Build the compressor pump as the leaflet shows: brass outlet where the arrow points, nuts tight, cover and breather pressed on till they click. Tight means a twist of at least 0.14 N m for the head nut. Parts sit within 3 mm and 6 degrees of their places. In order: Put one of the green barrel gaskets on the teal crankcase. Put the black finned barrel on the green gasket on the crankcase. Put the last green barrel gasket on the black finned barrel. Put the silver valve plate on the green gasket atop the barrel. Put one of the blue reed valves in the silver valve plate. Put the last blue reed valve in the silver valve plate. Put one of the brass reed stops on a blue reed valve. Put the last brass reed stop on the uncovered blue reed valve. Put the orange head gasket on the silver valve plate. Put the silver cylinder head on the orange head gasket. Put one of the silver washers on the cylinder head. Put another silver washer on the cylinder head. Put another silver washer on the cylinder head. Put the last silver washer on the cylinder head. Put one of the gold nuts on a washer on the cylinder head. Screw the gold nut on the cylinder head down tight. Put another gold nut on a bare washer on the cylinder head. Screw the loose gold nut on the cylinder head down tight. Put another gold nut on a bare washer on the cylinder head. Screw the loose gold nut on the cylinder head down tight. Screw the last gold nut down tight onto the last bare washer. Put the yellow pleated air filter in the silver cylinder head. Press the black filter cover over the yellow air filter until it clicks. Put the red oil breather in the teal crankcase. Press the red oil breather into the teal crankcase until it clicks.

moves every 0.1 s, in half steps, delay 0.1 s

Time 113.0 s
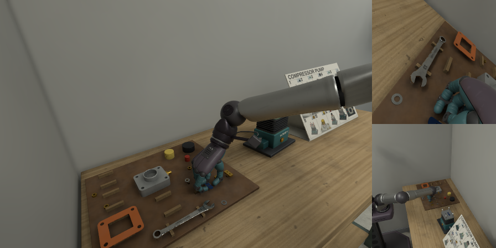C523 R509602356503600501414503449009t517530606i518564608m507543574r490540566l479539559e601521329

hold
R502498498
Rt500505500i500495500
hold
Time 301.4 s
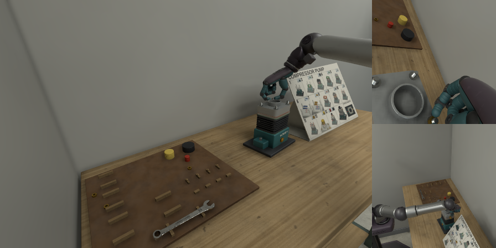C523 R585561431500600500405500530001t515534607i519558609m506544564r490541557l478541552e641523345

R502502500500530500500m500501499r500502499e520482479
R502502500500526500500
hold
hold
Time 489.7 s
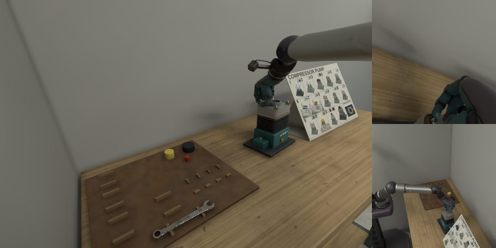C523 R570562420500600500489500599002t518533606i519557608m506543574r490541566l479539559e595504307

R499498496500504500500t503524485i505478483m500500497r500500497
R497500497500514500500t503525484i506476482m500500497r500500497l501501498
R497500497498522500500m500500497r500500497l501501498
R497500497498526500500t503525483i505476481m500500497r500500497l501501498
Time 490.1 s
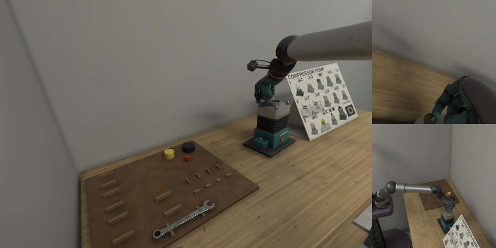C523 R570562420500600500493500600001t517534606i519557609m506544569r490541562l479540556e595503306

R499502496500526500500i506476480m500500497r500500497l500500498
R499502496500528500500e477490499
R499502496500528500500m500500497r500501497l500500498
R499502496500528500500
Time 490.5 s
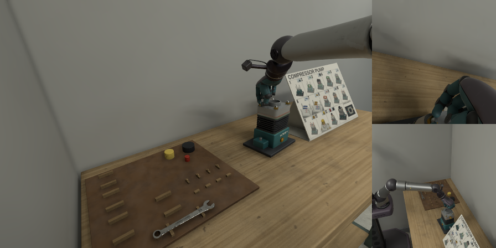C523 R569562420500600500509500600001t516534606i518558609m506544566r490540559l479540554e590501306

R499502496500528500500
R499502496500528500500m500501498r499501499l500501499
R499502496500524500500
hold
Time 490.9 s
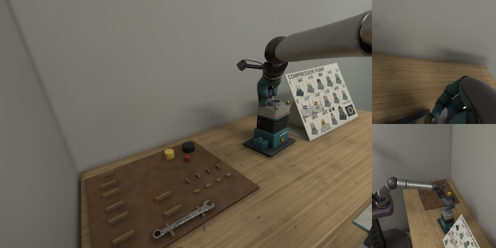C523 R569562420499600500524500597001t516534607i518558609m506544563r490542557l478541552e586499306

hold
hold
hold
Rt503514492i503486491
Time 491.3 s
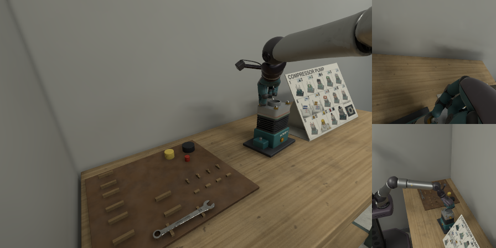C523 R569562420499600501529500596002t516534606i518558609m506545563r490542556l478542552e584499306

Rt499500500i500499500
Rt500498500i500502500
Rt500495501i500504500
R500500498t500495501i499505500
Rt500497500
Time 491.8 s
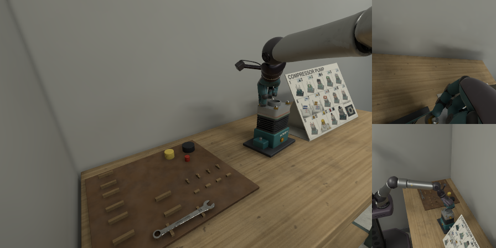C523 R569562420499600500529500596005t516532607i518560609m506545563r490542556l478542552e584499306

Rt500500499i499504500m500500501r500500501l500500501
Rt501501499i500501499m500499505r500499504l500500502
Rm500498507r500499503l501498505
Rt501501500m500499507r500499507l500499503
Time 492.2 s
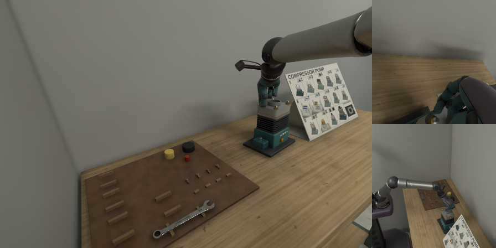C523 R569562420500600500529500596009t516530606i517564608m506544564r490541558l478542553e584499306

Rm500500506
Rr500500504l500500502
Rt501500500r500500502
Ri500499500m500500501
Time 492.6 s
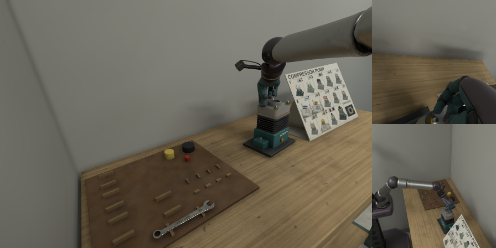C523 R569562420500600500529500596007t518531606i518563608m507543573r490540566l478540558e584499306

Rl501500501
hold
Rt500505500i501495500m500501501l501499502
hold
Ri501495500
Rt500498500i500495500
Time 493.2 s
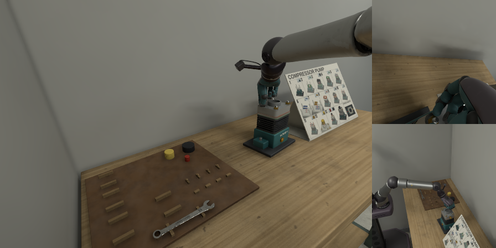C523 R569562420500600500529500596003t518534607i519559608m507544574r490540566l479539559e584499306

Rt500502498i500496498
Rt502513492i503487491m500500497r500500498l500500498
Rt503522486i505480484r500500497
Rt503524484i505478482m500500497l501500497
R499498496500502500500t504526483i506476481m500500497r500500497
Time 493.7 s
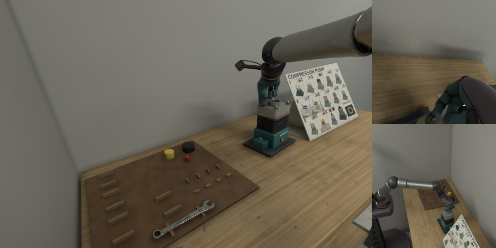C523 R569562420500600500529500596002t518534606i518558608m507544572r490540564l479539558e584499306

R499498496500510500500m500500497r500500497l501501498
R500500498500518500500t503525483m500500497l500500498
R500500498500524500500m500500497r500500497l500500498
R500500498500526500500
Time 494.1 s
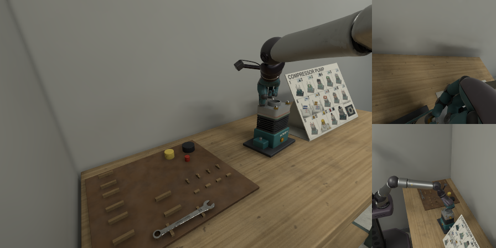C523 R569562420499600500534500594001t517534606i518558609m507544568r490540561l479540555e583498307

R500500498500526500500i506475480m500500497r500501497l500501498
R501500496500526500500
R501500496498526498500m500500497r500501498l500501498
R501500496498526498500
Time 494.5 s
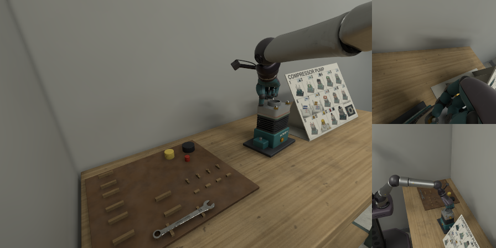C523 R569562420499600501547500588002t516535606i518558609m507544565r490541558l478540553e579498308

R501502496500526500500
R501502496500528500500i506475479m500501499r500501499l500501499
R501502496500528500500
R501502496500526500500
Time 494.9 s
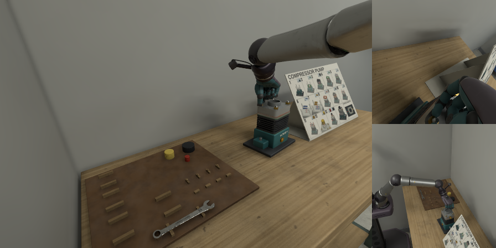C523 R569562420500600500562500579002t515534607i519559609m507545563r490542556l478542551e574499310

R501502496500518500500t506525483r499502499
hold
hold
hold
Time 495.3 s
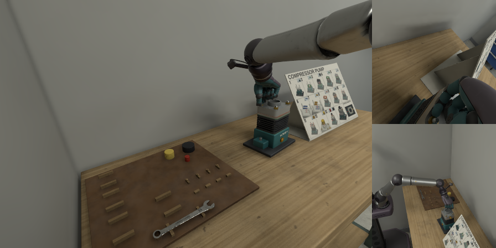C523 R569562420499600501567500574002t515534607i519559609m507545562r490543556l478542551e572500311

Rt504514493i503485491
Rt500500499i500499500
R501502496t500498500i501502500
Rt500496500i500505500
Rt500495500i500505500
Rt500497500
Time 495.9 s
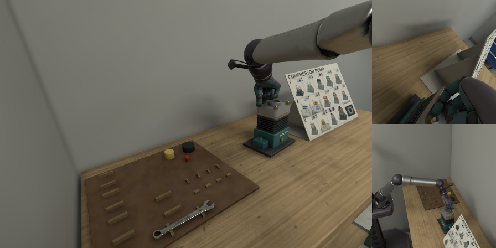C523 R569562419500600500568500574007t515531607i518562609m507545562r490543555l478542551e572500311

Ri499502500m500499502r500499501l500499501
Rt500501500
Ri500501500
Rr500500501
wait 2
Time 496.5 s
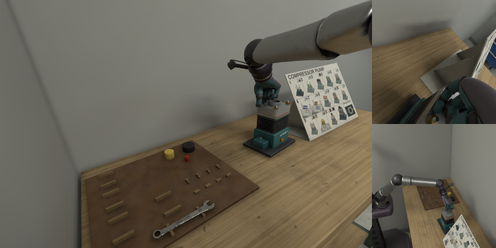C523 R569562419500600500568500574009t515530606i518565609m507544564r490542557l478541552e572500311

R502496498500476500500e523498493
R502496498500452500500
R502496498500434500500
R502496498500432500500t501500500m500500501r500500501l501500501
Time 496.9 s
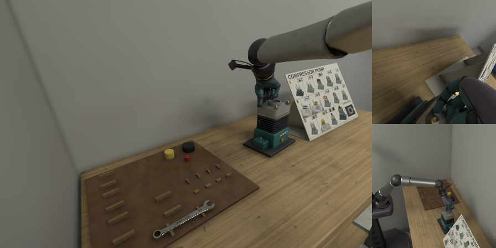C523 R569562419500600499551500586009t515530606i518565609m507544564r490542557l478541552e578499308

R500498500502452500500t502500500i500499499m500500505r500498503l501500503
R500498500502474500500m500500506r500497504l501499503
Rm500500506r500497504l501497503
Rt501501500m500500505r500499503l501498503
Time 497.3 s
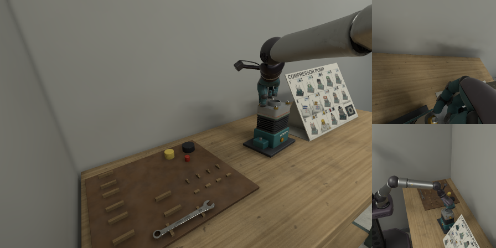C523 R569562420500600500531500595009t517530606i518564608m507544570r490539561l479539555e582498306

hold
Rr500500502l500500502
Rt500504500i500495500r500501503l500501503
hold
Rt500504500i500495500
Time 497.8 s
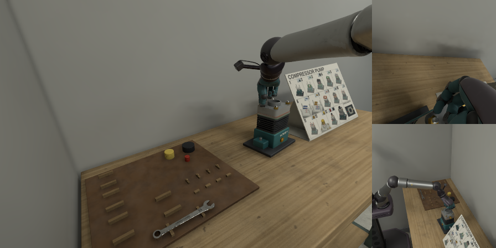C523 R569562420500600500531500595006t517532606i518563608m507544574r490539564l479538558e583498306

Rt501500500i501495500
Rt500498499i500499499
Rt501506496i502492495m500500499r500500499l500500499
Rt502515491i503485489m500500497r500500497l501500497
Rt503521488i505480486
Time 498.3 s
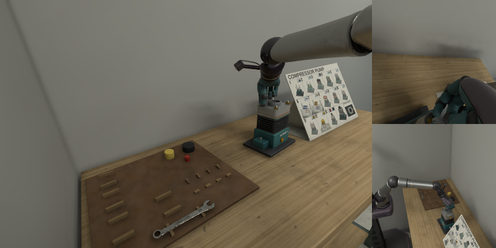C523 R569562420500600500531500595002t518534606i519558608m507544573r490540565l478539559e583498306

R499500496500504502500i504480486m500500497r500500497l501500497
R501500496500514502500t503521487i505478485m500500497r500500497
R503502493500522502500m500500497l500500498
R503502493498526500500i505478484m500500497r500500497l500500498
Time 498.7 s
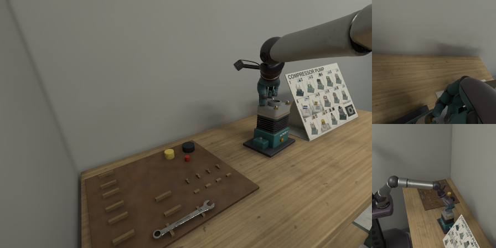C523 R569562420499600500535500594001t517535606i518558608m507544569r490540561l479539556e582498306

R503502493498526500500
R503502493498528498500m500500497r500501497l500501498
R503502493500528498500e482504512
R503502493500528500500m500500497r500501498l500501498
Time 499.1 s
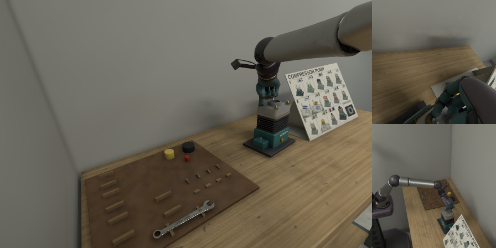C523 R569561420499600500548500588001t516535606i519558609m507544565r490540558l479540553e578498307

R503502493500528500500
R503502493500530500500
R503502493500530498500t506521486m500501499r500501499l500501499
R502502491500530500500
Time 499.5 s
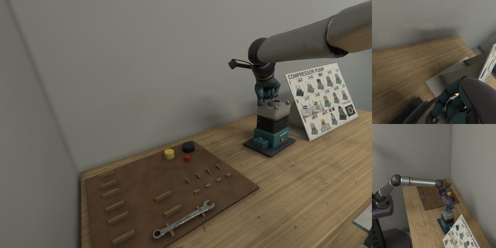C523 R569561420499600500563500578002t514535606i519559609m507544563r490541557l478541551e574499310

R502502491500524500500
Rt508521486r499502499
hold
hold
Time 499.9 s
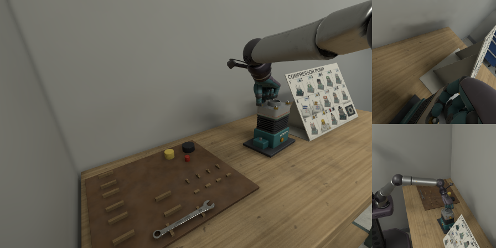C523 R569561420499600501570500572002t513535606i519559609m507545562r490543556l478542551e572500311

Rt507517490i503482488
Rt503506497i501493497
Rt500499500i500501500r500499500
R505502493t500496500i500503500
Rt499494502i499504500
Rt499497500
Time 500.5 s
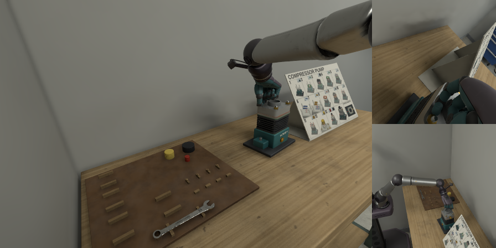C523 R569562419499600500570500571005t513533606i519561609m507545562r490542556l478542551e572500311

Rt500499500i499503500m500500501r500500501l500500501
Rt502500499i499501499m500499505r500498503l501498504
Rt503500500m500499506r500499506l500499503
Rt504500500i500499499m500500506r500499504l501498505
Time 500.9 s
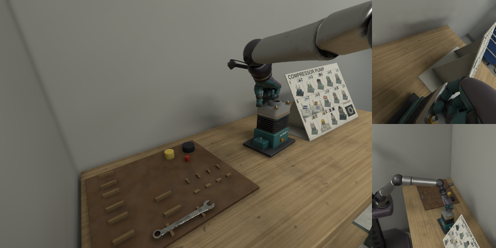C523 R569562419499600500571500571008t514531606i518564609m507544566r490541558l478540553e572500311

Rm499500506l500500503
Rm499500505r500500502l500500503
Rl500500502
Rm500500502r500500502
